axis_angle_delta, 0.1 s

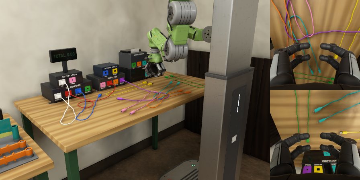R 423 -191 144, 0 1 -100, 1 100 1, 24, tips 18 -20 130, 18 20 130, -18 20 130, -18 -20 130. L 333 68 101, 0 0 -100, 100 9 0, 23, tips 18 20 131, 18 -20 131, -18 -20 130, -18 20 131. Base. Camera -666 1083 477, 72 -62 -31, -65 -76 -2

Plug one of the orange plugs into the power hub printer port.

right position: 0.0 0.1 0.0; rotation: -1.00 0.02 0.02 0.2; gripper: 2.4; thumb: 0.0 0.0 0.0; index: 0.0 0.1 0.0; middle: 0.0 0.0 0.0; ring: 0.0 -0.1 0.0
left position: 0.0 0.1 0.0; rotation: -1.00 0.01 -0.02 0.2; thumb: 0.0 0.0 0.0; index: 0.0 -0.1 0.0; middle: 0.0 0.0 0.0; ring: 0.0 0.0 0.0
base: 0.0 -1.4 0.0
